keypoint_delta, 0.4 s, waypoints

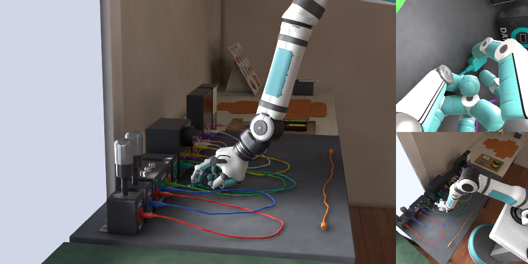R 22 518 1634, -62 74 26, 16 -21 96, 34, tips 0 19 119, 33 -11 147, 20 28 147, 18 -13 97, 23 8 75. Base. Camera 519, 0 21 98, 100 0 0

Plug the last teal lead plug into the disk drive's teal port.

R500504500501499504499500496t500510481i489503500m494490500r495497497l498499518
